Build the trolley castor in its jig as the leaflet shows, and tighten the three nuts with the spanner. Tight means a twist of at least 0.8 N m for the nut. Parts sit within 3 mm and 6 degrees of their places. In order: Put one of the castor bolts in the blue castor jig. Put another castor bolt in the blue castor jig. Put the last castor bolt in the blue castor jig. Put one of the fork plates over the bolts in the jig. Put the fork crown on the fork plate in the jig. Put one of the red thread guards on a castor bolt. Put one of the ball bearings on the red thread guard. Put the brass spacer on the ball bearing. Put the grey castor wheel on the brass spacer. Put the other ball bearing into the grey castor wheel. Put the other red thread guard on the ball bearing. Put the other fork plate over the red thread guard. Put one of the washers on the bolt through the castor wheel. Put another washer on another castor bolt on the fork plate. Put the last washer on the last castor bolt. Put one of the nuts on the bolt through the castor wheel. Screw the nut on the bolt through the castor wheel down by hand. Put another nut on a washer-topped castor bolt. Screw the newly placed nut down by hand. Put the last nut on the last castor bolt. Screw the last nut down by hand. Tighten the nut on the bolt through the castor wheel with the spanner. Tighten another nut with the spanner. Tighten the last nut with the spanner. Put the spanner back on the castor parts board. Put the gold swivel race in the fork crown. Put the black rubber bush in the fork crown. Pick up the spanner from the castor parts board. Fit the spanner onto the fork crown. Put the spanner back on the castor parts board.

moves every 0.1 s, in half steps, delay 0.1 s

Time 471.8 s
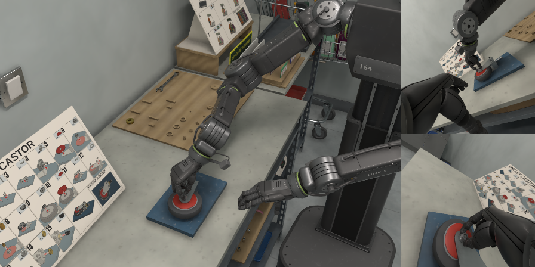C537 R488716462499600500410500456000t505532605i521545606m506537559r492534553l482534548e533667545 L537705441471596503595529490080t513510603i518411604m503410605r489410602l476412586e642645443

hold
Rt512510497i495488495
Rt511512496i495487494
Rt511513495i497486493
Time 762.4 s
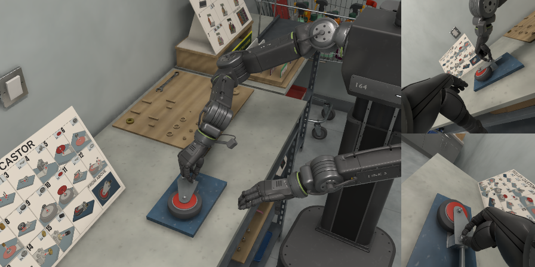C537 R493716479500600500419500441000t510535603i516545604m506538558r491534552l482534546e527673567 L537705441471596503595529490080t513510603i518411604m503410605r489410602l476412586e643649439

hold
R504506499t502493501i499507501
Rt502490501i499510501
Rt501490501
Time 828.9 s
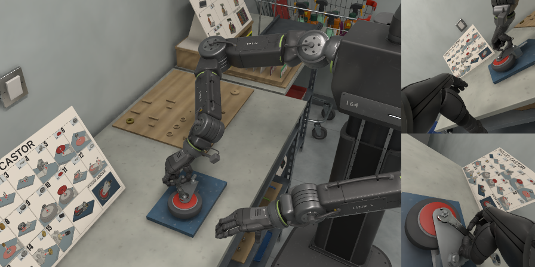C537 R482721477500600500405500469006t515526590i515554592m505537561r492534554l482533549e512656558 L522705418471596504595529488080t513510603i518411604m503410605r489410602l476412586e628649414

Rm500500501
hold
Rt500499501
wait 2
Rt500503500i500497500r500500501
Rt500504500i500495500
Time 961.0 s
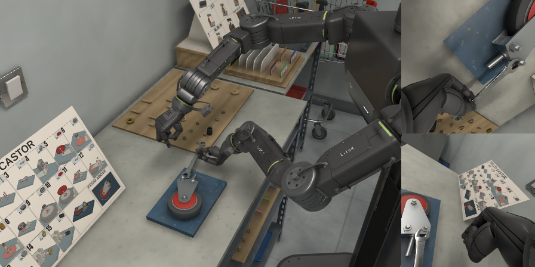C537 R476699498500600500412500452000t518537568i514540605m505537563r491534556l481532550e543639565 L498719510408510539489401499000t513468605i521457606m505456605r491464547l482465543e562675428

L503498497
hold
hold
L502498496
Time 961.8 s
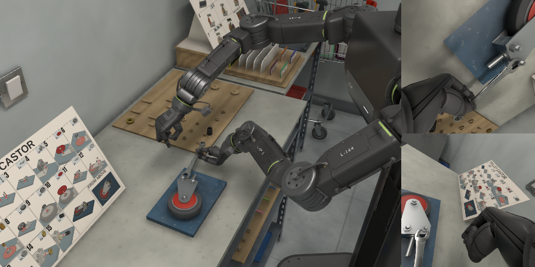C537 R475699498500600500412500452000t518537568i514540605m505537563r491534556l481532550e543639565 L498718510408510538489401499000t513468605i521457606m505457605r491464547l482465543e562675428

L505498503499498501500
L505500503497498505500
L504500502495500507500
L503498500495500507500t505472486i493519490m499511493
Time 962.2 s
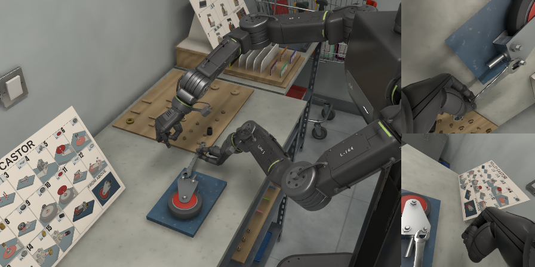C537 R475699497500600500412500452000t518537568i514540605m505537563r491534556l481532550e543639565 L498719511408509538491400500000t514468605i521457606m505456605r491464547l482465543e562676429

L501498499496500504500
hold
hold
hold
L500498497500500503500
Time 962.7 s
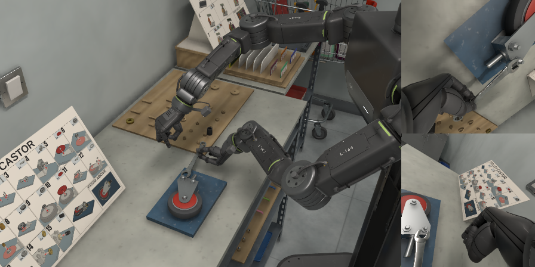C537 R475699498500600500412500452000t518537568i514540605m505537563r491534556l481532550e543639565 L498719511408507537493400503000t513468605i521457606m507457605r491464547l482465543e562676430

L499498493
L498498491
L496498490
L496498490
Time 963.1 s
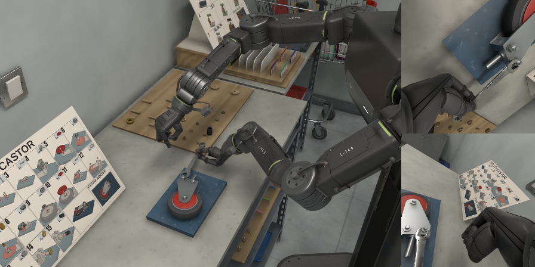C537 R475699498500600500412500452000t518537568i514540605m505537563r491534556l481532550e543639565 L498719510407507537494400503000t513468605i521457606m507457605r491464547l482465543e563676430

L495498488
L496498490
L498500491
L499500493
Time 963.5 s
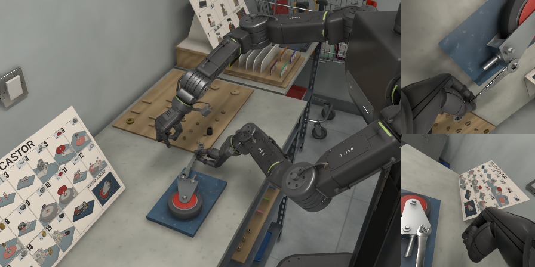C537 R475699498500600500412500452000t518537568i514540605m505537563r491534556l481532550e543639565 L497719509408506537494400503000t514468605i521457606m507457605r491464547l482465543e562676429

L500500494
hold
hold
R508500488500490500500
R511502477500478500500
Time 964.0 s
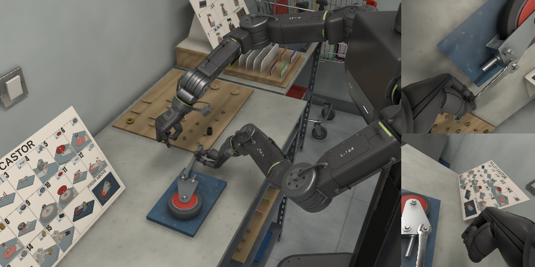C537 R476699498500600500412500452000t518537568i514540605m505537563r491534556l481532550e543639565 L497719508407506537494400503000t513468605i521457606m507457605r491464547l482465543e562676428

R516504464500466500500
R518506457500460500500 L502498496
R521508455500456500500
R521508452500456500500 L499500496
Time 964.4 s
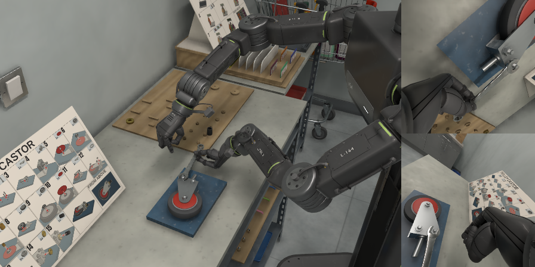C537 R478701492500600500424500435000t518537568i514540605m505537563r491534556l481532550e543640563 L497719508408507537494400503000t513468605i521457606m507457605r491464547l482465543e562676428

R521508452500456500500 L499500496503498500500
R520506453500456500500 L499502496
R520508453499454501500
R520512453499454501500
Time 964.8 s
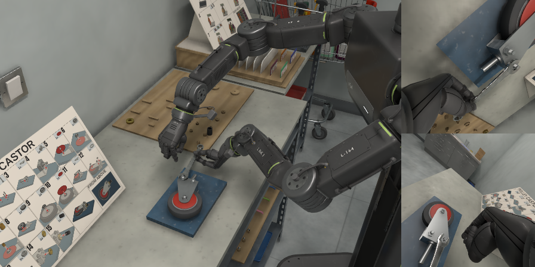C537 R481702484500600500444500417000t518537568i514540605m505537563r491534556l481532550e541642558 L496719508407506537494400502000t513468605i521457606m507456605r491464547l482465543e562676428

R520520456500456500500
R517526461500456500500 L500500494501500499500
R512534468501456501500
R510540475501458501500
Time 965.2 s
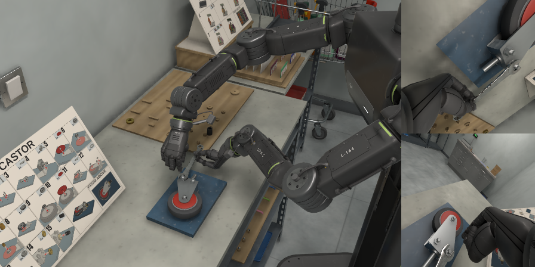C537 R484706477500600500469500405000t518537568i514540605m505537563r491534556l481532550e541646551 L496720508407506537494400501000t513468605i520457606m507456605r491464547l482465543e563676428

R508546485500470500500
R505544490e504520462 L502500493
R504536496 Lt507471486i494518491
R503526497501500501500
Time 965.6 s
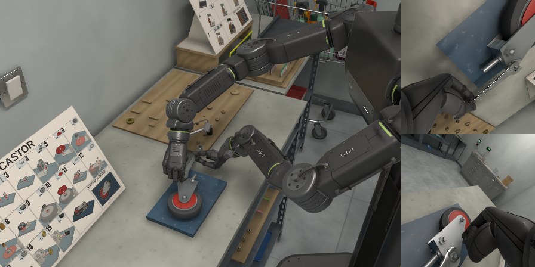C537 R485714474500600500485500401000t518537568i514540605m505537563r491534556l481532550e541651543 L496720508407506537493400501000t513468605i520457606m507456605r491464547l482465543e562676428

L502500496
R503506497
hold
hold
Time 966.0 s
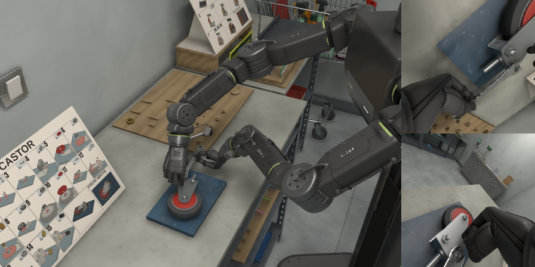C537 R485717474500600500485500401000t518537568i514540605m505537563r491534556l481532550e542652541 L496720508407506537493400501000t513468605i521457606m507456605r491464547l482465543e563676428

hold
R501500499
R503504497
R503508497
R503510497
R503512500 Lt502473485i495514493m498512493
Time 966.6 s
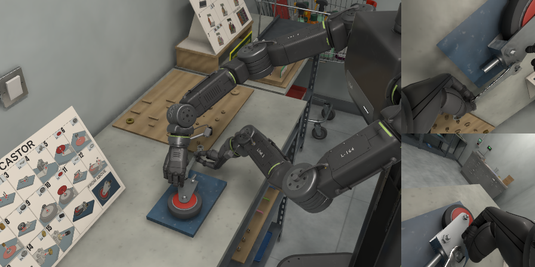C537 R485718474500600500485500401000t518537568i514540604m505537563r491534556l481532550e542653541 L496720508407506537494400501000t514464604i520459605m506457604r491464547l481465543e563676428

R503512500
L501500499
Lt503477487m500515491
Lt503492495i496508496m500506497
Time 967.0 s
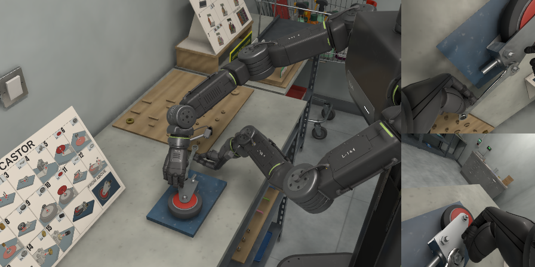C537 R485718473500600500485500401000t518537568i515539604m505536562r491534556l481532550e542653540 L496720507407506537494400501000t513448597i519463603m504463601r491464547l481465543e563676428

Lt503501501i498505497m500500501
Lt502503503i499501499m500498502
Lt502505504i500499500m500496503
R504512504 Lt503499500i499502499m500500501
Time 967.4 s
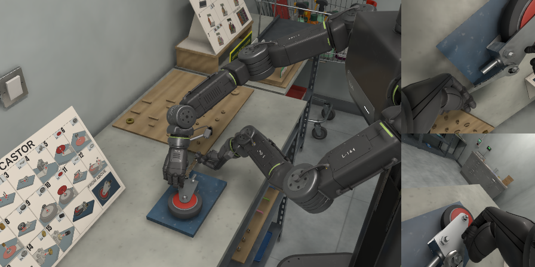C537 R485718473500600500485500401000t518537568i515539604m505536562r491534556l481532550e542653540 L496720507407506537494400501000t512441593i516469600m504469597r491464547l481465543e563676428

Lt504498499
R504510504 Lt504497498i499503499
Lt504499499i499501500
Lt502509506i501497502m500496504
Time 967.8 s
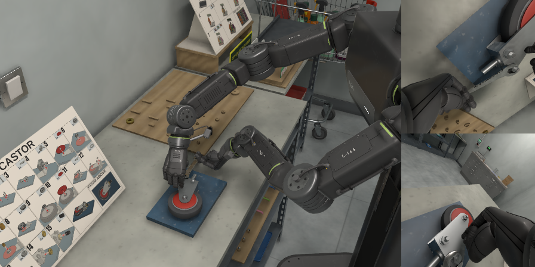C537 R485718473500600500485500401000t518537568i515539604m505536562r491534556l481532550e542653540 L496720507407506537494400501000t511440593i517469600m505469598r491464547l481465543e563676428

Lt504500501i499502499m499500501
Lt504498499i499503498
R504508504 Lt502512506i501495502m501494504r500500501l501501500
Lt501517509i502492504m501491506r500501503l501501502
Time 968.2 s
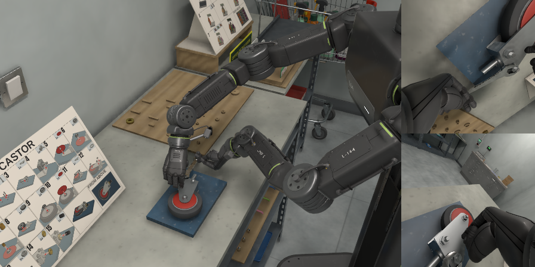C537 R485718473500600500485500401000t518537568i515539604m505536562r491534556l481532550e542653540 L496720507407506537494400501000t512442594i517469601m504469598r491464547l481465543e563676428

R504510504 Lt503502502i500499501m500498502
Lt503494497i497507497m500502500r500500501
Lt501501500i498503498m501498501
R504508504 Lt502503502i499503499m501498502
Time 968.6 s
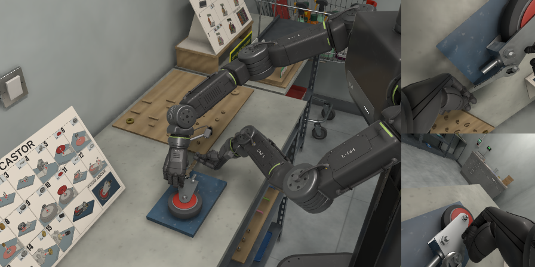C537 R485718473500600500485500401000t518537568i515539604m505536562r491534556l481532550e542653540 L496720507407506537494400501000t512448598i520462604m504466601r491465550l481466545e563676428

Lt503505502i499502499
Lt503506503i499499500m501497503r500501501
R503510503 Lt501509503i499498500m501495503r500501502l501501501
Lt502498498i498504498m500501500l501501502
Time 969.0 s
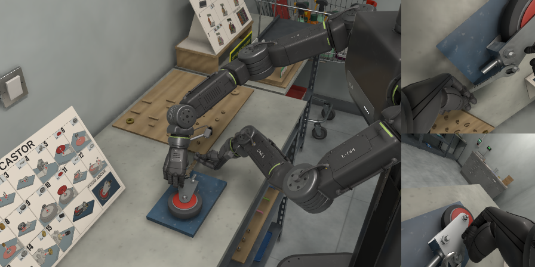C537 R485718473500600500485500401000t518537568i515539604m505536562r491534556l481532550e542653540 L496720507407506537493400501000t512451600i520461604m504464602r492465550l481466545e563676428

Lt502489494i497508497m500504498r500499500l501500500
Lt503482489i496510495m500507495r500499498l500499499
Lt502491495i497506497m500503498l500500498
R504508504 Lt501510505i499500500m501495504r500500499l500500499
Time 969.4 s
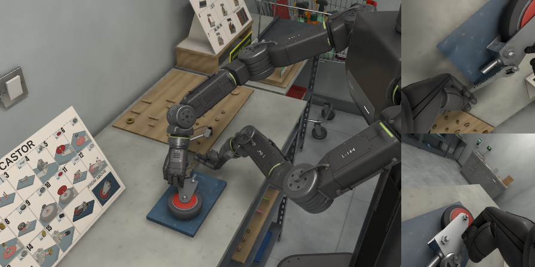C537 R485718473500600500485500401000t518537568i515539604m505536562r491534556l481532550e542653540 L496720507407506537494400501000t513445596i520463604m504467599r492465551l482466546e563676428

Lt503499500i498505498m500501501r500500499
R504510504 Lt502501501i498503498m500499501l501499499
Lt501503501i498504498m500498501
Lt502503502i498503499m500498502l501500500
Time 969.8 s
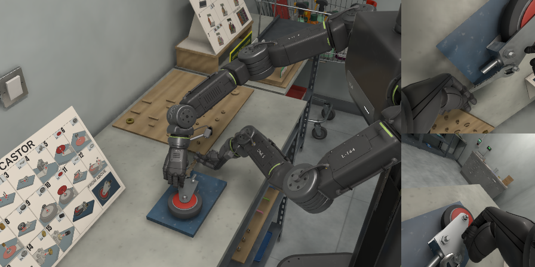C537 R485718473500600500485500401000t518537568i515539604m505536562r491534556l481532550e542653540 L496720507407506537493400501000t512443596i519463603m504468599r492465549l481466545e563676428

Lt503497498i497505498m500502500
Lt502498499i497506497m500501500
Lt502502501i498505497m500499501
Lt503502501i499504498m500499501
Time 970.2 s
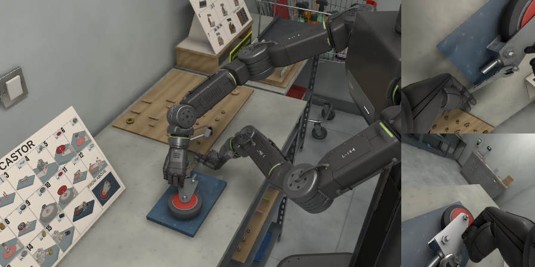C537 R485718473500600500485500401000t518537568i515539604m505536562r491534556l481532550e542653540 L496720507407506537493400501000t511443595i518464603m504468599r492465549l482466545e563676428

Lt504496497i498505498m500502500
Lm500503499r499499499l500499499
Lt501513506i499498501m501494504r499500500
Lt502515508i501495502r500501501l501500501
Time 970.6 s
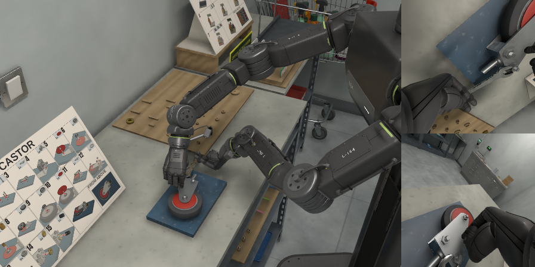C537 R485718473500600500485500401000t518537568i515539604m505536562r491534556l481532550e542653540 L496720507407506537493400501000t511442594i518466602m504469598r492465549l482466544e563676428

Lt502511506i501496501m500494504r500501502l501501502
Lt503501501i498503499m500499502
Lt502502501i498502499m501498502
Lt502502501i499501500
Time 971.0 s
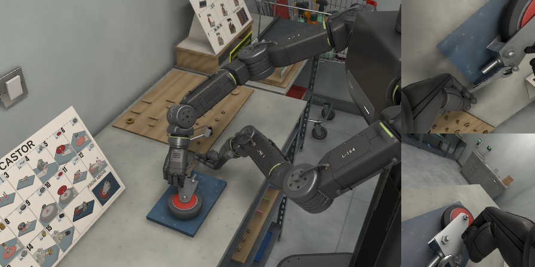C537 R485718473500600500485500401000t518537568i515539604m505536562r491534556l481532550e542653540 L496720507407506537493400501000t512453601i520462604m504464602r492466550l482466546e563676428

Lt502500500i498503499m501499501
Lt501502500i498501499m501498501
Lt500504502i499500500m501496503r500500501l501500501
Lt501501500i499501499m501498502r500500502
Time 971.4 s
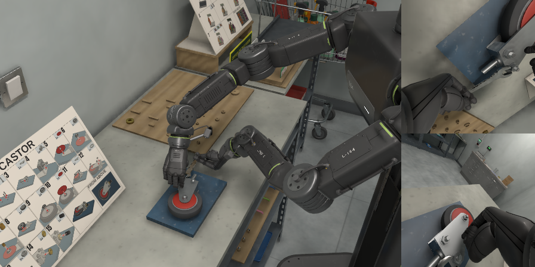C537 R485718473500600500485500401000t518537568i515539604m505536562r491534556l481532550e542653540 L496720507407506537494400501000t512454602i520461605m504464601r492466551l482466546e563676428

Lt501500500m501498502r500500501
Lt500506502i499498501m501496502r500500501l500501501
Lr500500502l500501502
hold
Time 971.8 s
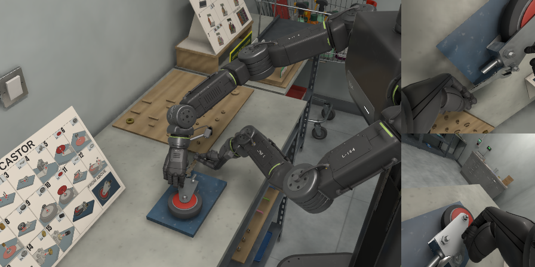C537 R485718473500600500485500401000t518537568i515539604m505536562r491534556l481532550e542653540 L496720507407506537494400501000t513458603i520461605m505463603r492466552l482466547e563676428

Lt500499499i499500500m500499500r500500502
Lt500495498i498503499m500502499
Lt500492497i498506498m500503499r500500499
Lt500490496i497508497m500504498r500500498l501500499
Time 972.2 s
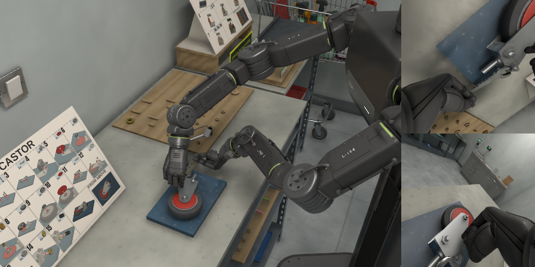C537 R485718473500600500485500401000t518537568i515539604m505536562r491534556l481532550e542653540 L496720507407506537494400501000t514460604i521457606m505460604r492466555l482467549e563676428

Lt500496498i498503498m500501499r500500498l501499498
Lt499506502i499498501m501496502l501500499
Lt502493496i498505498m500501499
Lt502487493i497508497m500504498r500499498l500500499
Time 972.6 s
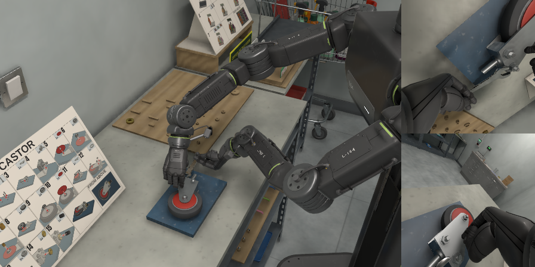C537 R485718473500600500485500401000t518537568i515539604m505536562r491534556l481532550e542653540 L496720507407506537494400501000t513456602i520460604m504463602r492466553l482467547e563676428

Lt501491495i497506497m500503498r500500498
Lt501504502i498501500m501497502r500500498
Lt501506503i498501499m501497502
Lt503492495i496509496m500505498r499499499l500499499
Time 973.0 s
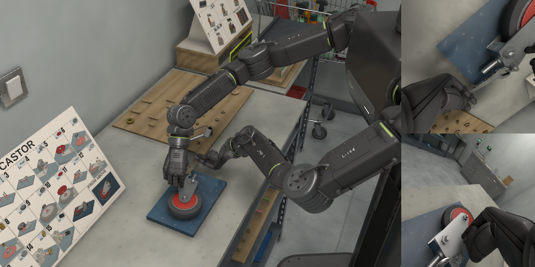C537 R485718473500600500485500401000t518537568i515539604m505536562r491534556l481532550e542653540 L496720507407506537493400501000t512448598i520462604m504465601r492466551l482467547e563676428

Lt502493496i497507497m500503499r499499499l501499498
Li497506497m500502499r500499499
Lt502502501i498504498m500498502l501500499
Lt502500500i498505498m500500501
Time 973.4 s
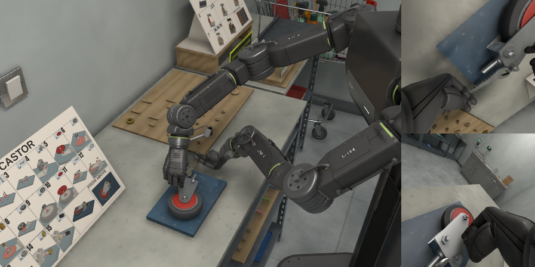C537 R485718473500600500485500401000t518537568i515539604m505536562r491534556l481532550e542653540 L496720507407506537494400501000t512444596i519463603m504467599r492465550l482466545e563676428

Lt503495497i497508496m500503499r500500499
Lt502499500i497506497m500501500l500500499
Lt501515508i500496502m501493505r500500501l500500501
Lt501518509m501491506r500501503l501501502
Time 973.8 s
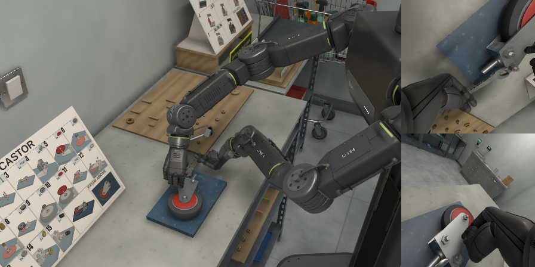C537 R485718473500600500485500401000t518537568i515539604m505536562r491534556l481532550e542653540 L496720507407506537494400501000t511442595i518467601m504469599r492465549l482466544e563676428

Lr500501504l501501503
Lt501512504i499498501m501494504l501501503
Li499499500r499501503l500500503
Li499499500m501497501
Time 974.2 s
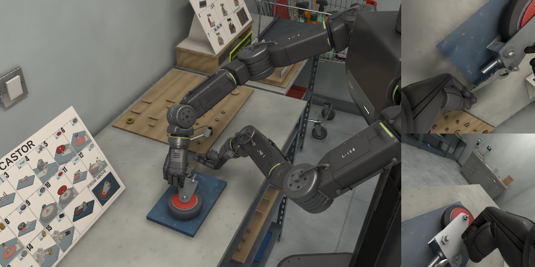C537 R485718473500600500485500401000t518537568i515539604m505536562r491534556l481532550e542653540 L496720507407506537494400501000t513459604i521459605m505461604r492466553l482467547e563676428

Lt500492497i497505498m500503498r500500501
Lt501485494i496510496m500507496r500499498l501500498
Lt501485493i496511496r500500497
Lt501492496i497507497m500503498
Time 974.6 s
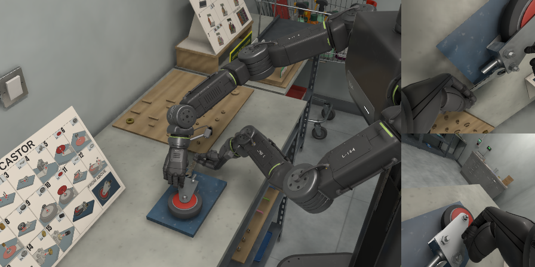C537 R485718473500600500485500401000t518537568i515539604m505536562r491534556l481532550e542653540 L496720507407506537494400501000t514456603i521459605m505462603r492466554l482467549e563676428

Lt501498499i498503499m500499501r500500498l500499498
Lt500502501i498502499m500497502
Lt501500499i497504498m500499501r500499499
Lt501499499r500499499
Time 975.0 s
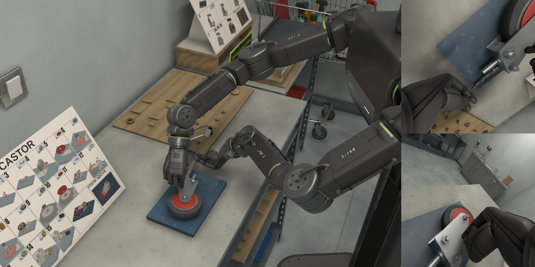C537 R485718473500600500485500401000t518537568i515539604m505536562r491534556l481532550e542653540 L496720507407506537494400501000t513449599i521461604m504466601r492466551l482466546e563676428

Lt502494497i497506497m500502499
Lt503489494i496509496m500504498r500499498l501500499
Lt503492495i497508496m500503498l500500498
Lt502499499i497505498m500501500
